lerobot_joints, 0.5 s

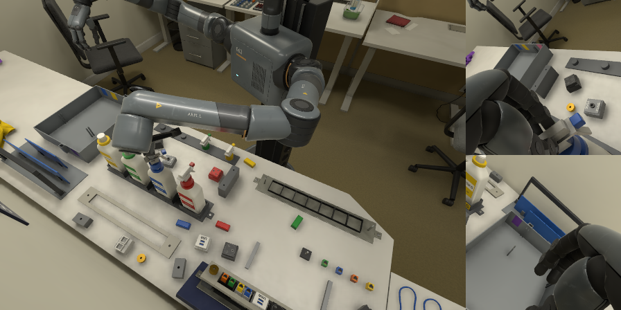R joints 35 89 -4 80 104 -86 -24, 549 -523 321, -1 0 -100, 88 48 -1, 37, tips 16 20 124, 26 73 125, 6 74 125, -13 40 67. L joints 92 58 -72 80 133 -76 -57, 606 100 253, 1 -2 -100, 13 99 -2, 9, tips 17 -33 123, 25 -58 124, 6 -59 124, -14 -43 56. Torso joints 576. Base. Camera 668 582 794, -37 -48 -79, -79 62 0
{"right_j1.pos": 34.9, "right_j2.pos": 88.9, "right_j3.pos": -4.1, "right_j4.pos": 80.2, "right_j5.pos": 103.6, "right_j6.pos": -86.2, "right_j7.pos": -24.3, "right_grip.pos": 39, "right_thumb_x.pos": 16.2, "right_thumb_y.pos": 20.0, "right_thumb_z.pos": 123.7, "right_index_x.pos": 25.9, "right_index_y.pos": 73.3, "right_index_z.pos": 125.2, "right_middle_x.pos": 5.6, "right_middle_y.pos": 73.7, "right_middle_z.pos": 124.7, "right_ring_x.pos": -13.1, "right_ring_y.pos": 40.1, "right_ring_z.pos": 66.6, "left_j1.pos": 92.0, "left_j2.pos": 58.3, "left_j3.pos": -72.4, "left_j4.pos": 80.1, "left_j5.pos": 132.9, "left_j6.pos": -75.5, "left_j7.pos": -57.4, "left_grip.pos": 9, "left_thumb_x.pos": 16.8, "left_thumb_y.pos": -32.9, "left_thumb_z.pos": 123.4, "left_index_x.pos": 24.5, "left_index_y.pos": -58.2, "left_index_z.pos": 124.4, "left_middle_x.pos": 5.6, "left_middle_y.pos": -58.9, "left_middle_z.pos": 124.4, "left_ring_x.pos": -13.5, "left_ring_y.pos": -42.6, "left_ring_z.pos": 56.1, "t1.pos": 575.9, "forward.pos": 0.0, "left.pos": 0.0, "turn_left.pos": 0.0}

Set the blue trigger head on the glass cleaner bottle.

{"right_j1.pos": 34.9, "right_j2.pos": 88.9, "right_j3.pos": -4.1, "right_j4.pos": 80.2, "right_j5.pos": 103.6, "right_j6.pos": -86.2, "right_j7.pos": -24.3, "right_grip.pos": 39, "right_thumb_x.pos": 16.1, "right_thumb_y.pos": 19.2, "right_thumb_z.pos": 123.7, "right_index_x.pos": 25.8, "right_index_y.pos": 73.3, "right_index_z.pos": 125.2, "right_middle_x.pos": 5.6, "right_middle_y.pos": 73.8, "right_middle_z.pos": 124.7, "right_ring_x.pos": -13.1, "right_ring_y.pos": 40.1, "right_ring_z.pos": 66.7, "left_j1.pos": 92.2, "left_j2.pos": 58.2, "left_j3.pos": -72.6, "left_j4.pos": 80.1, "left_j5.pos": 132.8, "left_j6.pos": -75.6, "left_j7.pos": -57.2, "left_grip.pos": 14, "left_thumb_x.pos": 16.6, "left_thumb_y.pos": -30.1, "left_thumb_z.pos": 123.6, "left_index_x.pos": 24.5, "left_index_y.pos": -59.3, "left_index_z.pos": 124.5, "left_middle_x.pos": 5.6, "left_middle_y.pos": -61.2, "left_middle_z.pos": 124.5, "left_ring_x.pos": -13.5, "left_ring_y.pos": -42.6, "left_ring_z.pos": 56.0, "t1.pos": 575.9, "forward.pos": 0.0, "left.pos": 0.0, "turn_left.pos": 0.0}
